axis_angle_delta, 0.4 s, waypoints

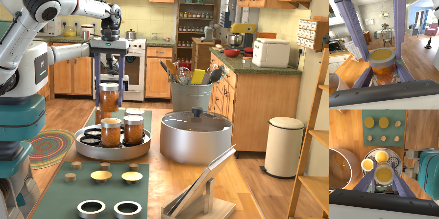R 405 -82 261, 0 0 -100, -98 17 0, 72. L 405 -105 201, -2 -94 -34, -100 2 0, 71. Camera 496 -1515 561, 8 96 -26, 100 -7 5

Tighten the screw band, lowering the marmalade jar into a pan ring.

right position: 0.0 0.0 0.0; rotation: -0.07 -0.11 -0.99 1.5; gripper: 6.3
left position: 0.1 0.0 0.0; rotation: 0.01 0.01 1.00 1.6; gripper: 10.8
